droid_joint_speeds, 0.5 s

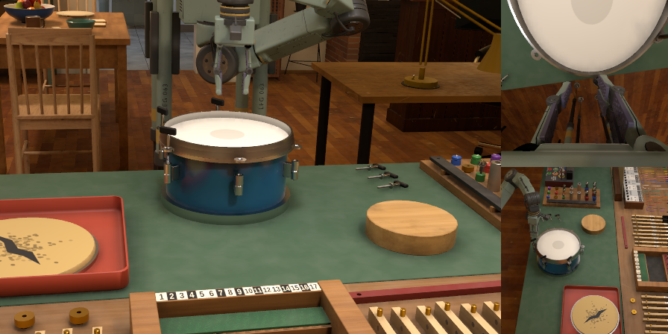R joints -64 112 58 121 -126 -103 121, 553 -30 214, 0 0 -100, -15 -99 0, 45. Torso joints 607. Base. Camera 2031 -313 554, -92 21 -33, 20 98 4

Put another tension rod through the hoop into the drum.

[-0.27, 0.10, 0.23, -0.30, 0.10, 0.05, -1.19, 0.62, -0.001, 0.000, 0.000, 0.000]
